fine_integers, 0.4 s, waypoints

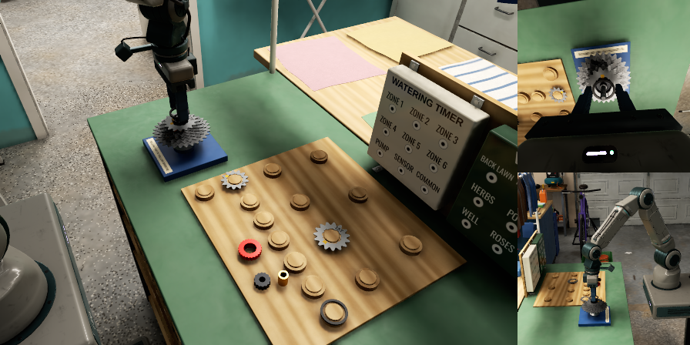R 461 245 983, 0 0 -100, 5 100 0, 43. Base. Camera 230 -464 1461, 39 63 -67, 86 -51 1
46088,24454,98272,-807,-31401,-3,4320,0,0,0

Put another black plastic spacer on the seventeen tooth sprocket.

46001,24441,97665,-816,-31414,-11,3330,0,3,-2
